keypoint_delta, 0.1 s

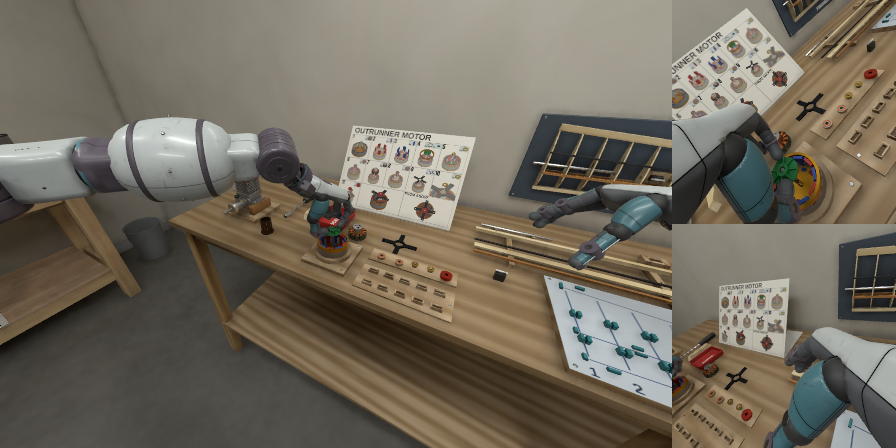R 414 259 367, -66 74 15, 24 1 97, 119, tips 21 -14 152, 30 130 154, 6 130 155. L -11 361 533, 2 100 0, -76 2 -66, 18, tips 25 -31 134, 25 -84 136, 9 -55 81. Base. Head 29 32. Camera 436, 0 54 84, 100 0 0

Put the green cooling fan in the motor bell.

R500500500t500500500i500500500m500500500 L500508500512500510488500490t500497499i501504498m500500500 B500500500 E500500
